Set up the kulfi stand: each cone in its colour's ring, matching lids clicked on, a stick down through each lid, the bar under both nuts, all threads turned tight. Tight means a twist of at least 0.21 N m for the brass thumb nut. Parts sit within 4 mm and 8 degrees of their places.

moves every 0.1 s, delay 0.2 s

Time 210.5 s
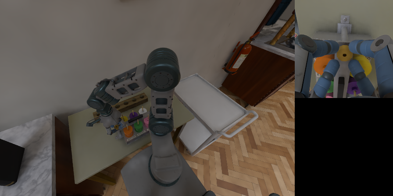C549 R455652328506600503498497600029t500476657i524500658m500524657r476500657e511547319

R500499500497442499500
R500500500497441498500
R500500500497441498500
R500500500497441498500
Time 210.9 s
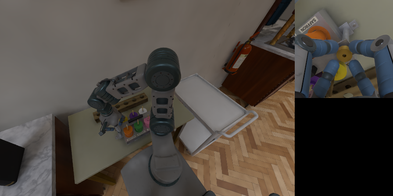C549 R455652328505600503422502562031t500475657i524500658m500525657r475500657e511547319

R500500500497441498500
R500500500497441498500
R500500500497442498500
R500500500497442498500
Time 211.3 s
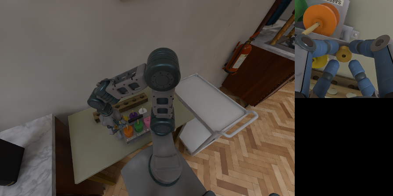C549 R455652328505600503402506479031t500475657i524500658m500525657r475500657e511547319

R500500500497441498500
R500500500497441498500
R500500500497441498500
R500500500497441498500
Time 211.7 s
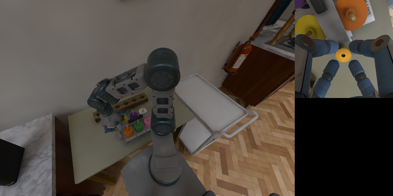C549 R455652328505600503454505411031t500475657i524500658m500525657r475500657e511548319

R500500500497441499500
R500500500497442499500
R500499500497442498500
R500499500497441498500
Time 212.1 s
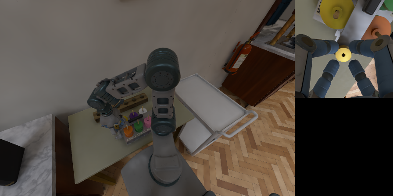C549 R454652328505600503539501408031t500475657i524500658m500525657r475500657e511548319

R500500500497445498500
R500500500498466499500
R500500500499488500500
hold
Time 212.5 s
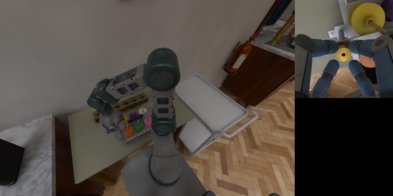C549 R454652328506600503590496458031t500475657i524500658m500525657r475500657e511548319

R500500500500500500500
hold
Rt500504500i494500499m500496500r505500500
R501502500
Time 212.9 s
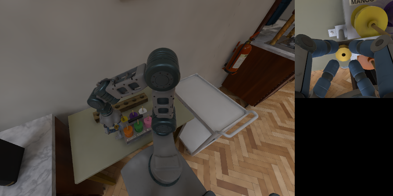C549 R454652328506600503591496459031t500475657i524500658m500525657r475500657e511548319

R501504500500504500500t500504500r505500500
R500504500501524501500t500499500i501500500m500496500r502500500
R500503500503546501500t500499500i501500500m500496501r500500499
R500501499503557502500t500501500i498500499m500500499r502500499
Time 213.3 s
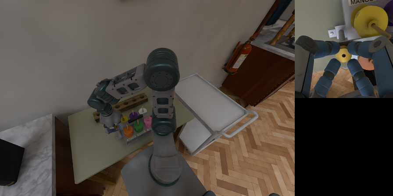C549 R454653328505600503584497446025t500478658i522500658m500521657r479500658e511548320

R500500500503559502500t500505498i493500497m500496497r507500497
R500500500503559502500t500508497i488500495m500492495r511500496
R500500500503559501500m500491496
R500499500503559501500i490500496m500492497
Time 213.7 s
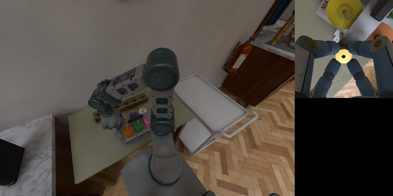C549 R454653328505600503514502401023t500478657i521500657m500520656r480500657e511548319

R501499500503559502500e502502502
R501499500503559502500m500493497
R501499500503559502500
R500500499503559501500
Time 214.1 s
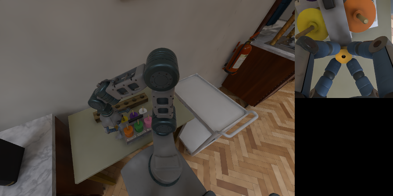C549 R454653328504600503432505426022t500479657i520500657m500520657r479500658e511548320

R501499499503559501500
R501499500503559502500
R501500499503559502500r511501494
R501499499503559502500
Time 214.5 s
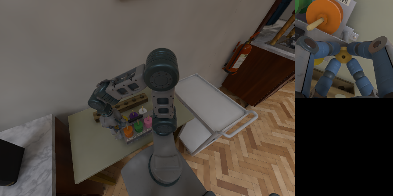C549 R455653328505600503400505506022t500479657i520500657m500520657r479500658e511548319

R501499499503559501500
R500499499503559501500
R500499499503559502500
R501499499503558502500
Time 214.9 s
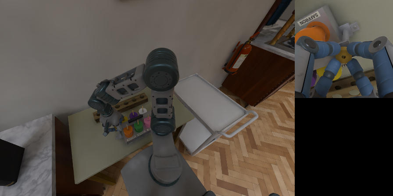C549 R455653328505600503441501581022t500479657i520500657m500521657r479500658e510548319

R500499499503558502500
R500499499503559501500t500505498i491501496m499492497r511501495
R500499499503559502500i491501496m499492497r511501495
R500499499503559502500i491502496m499492497r511502495e502501502
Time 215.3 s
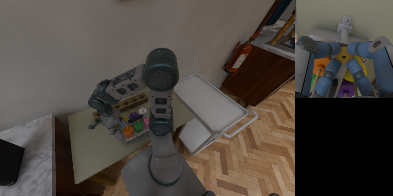C549 R454653328505600503525496597022t500480657i520500657m500521657r480500657e510547319

R500499499503559502500i491502496m499492496r511502495
R500499499503559502500i491502496m499492496r511502495
R500500499503555501500i490502496m499492496r511502495
R500499499502534501500i490502496m499492496r511502495
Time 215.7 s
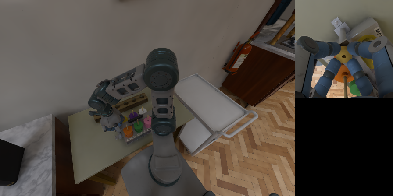C549 R454653328505600503590494542022t500480657i521500657m500521657r480500657e510548319

R500499499501512500500i490502496m499492497r511502495
Ri490502496m499492497r511502495
R500499500500500500500i490502495m499492496r511502495
Rt500503498i492502496m499494497r508502496
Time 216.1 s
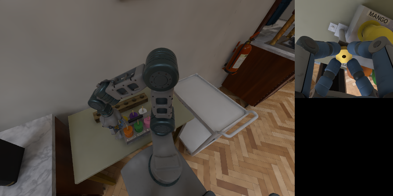C549 R455653328505600503599494513022t500480657i521500658m500521657r480500657e510548319

R500497499t500501500i497501499m500498499r503501499
R500495499500496500500t500499500i501500500m500501500r499500500
R500495500499475499500t500497500i503500500m500503500r497500500
R500498500497453498500i503500500m500503500
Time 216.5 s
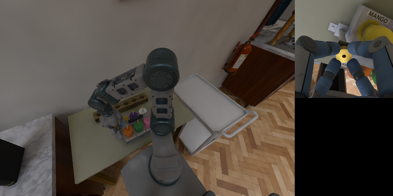C549 R455652328505600503599495515023t500479657i522500658m500521657r480500657e511547319

R500500500497443498500i503500500m500503500r496500500
R500500500497442498500
R501500500497441498500t500499500
R500500500496441498500m500501500r499500500
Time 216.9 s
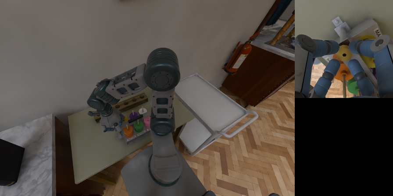C549 R454652328505600503560494580029t500476657i525500658m500524657r476500657e511548319

R500500500496441498500
R500500500497441498500
R500500500497441499500
R500500500497441499500
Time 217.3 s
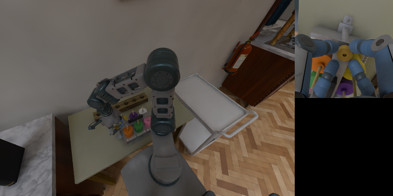C549 R455652328506600503476498597030t500475657i525500658m500525657r475500657e511548319

R500500500497441498500
R500500500497442498500
R500500500497442498500
R500500501497441498500
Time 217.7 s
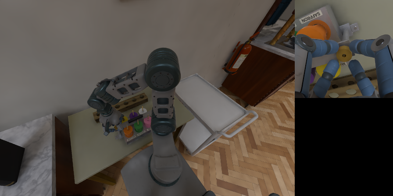C549 R455652328505600503410503543031t500475657i525500658m500525657r475500657e511548319

R500500500497441498500
R500500500497441498500
R500500500497441498500
R500500500497441498500
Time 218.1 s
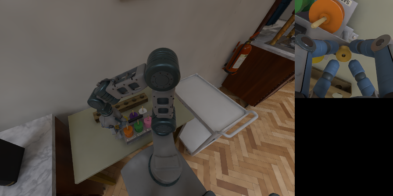C549 R455652328505600503409506458031t500475657i525500658m500525657r475500657e511548319

R500500500497441498500
R500499500497441499500
R500499500497441499500
R500500500497441498500
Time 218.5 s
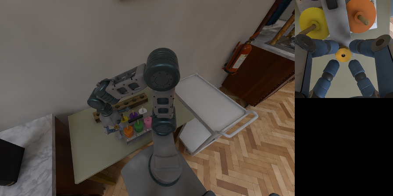C549 R455652328505600503475504403031t500475657i525500658m500525657r475500657e511548320

R500500500497441498500
R500500500497441498500
R500500500497441499500
R500500500497446499500
